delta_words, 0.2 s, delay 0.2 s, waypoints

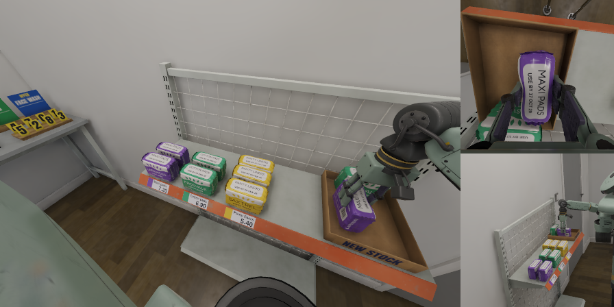R 356 379 247, 0 100 0, -96 0 29, 47. Base. Camera 457, 0 65 76, 100 0 0

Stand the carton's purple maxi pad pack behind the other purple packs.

R up 40 tipaway 0 close 1 B500500500
